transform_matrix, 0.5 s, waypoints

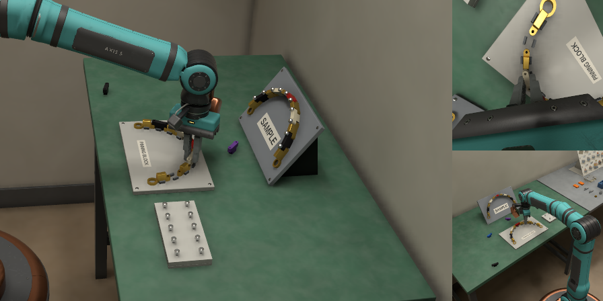R 652 77 40, -1 0 -100, -97 26 0, 10. Camera 738 -1436 1027, 0 84 -54, 99 6 9
matrix: -0.255 -0.967 -0.005 0.652 -0.967 0.255 -0.004 0.077 0.005 0.004 -1.000 0.040; gripper: 0.010

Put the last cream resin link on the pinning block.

matrix: -0.256 -0.967 -0.006 0.650 -0.967 0.256 -0.003 0.077 0.005 0.005 -1.000 0.032; gripper: 0.026
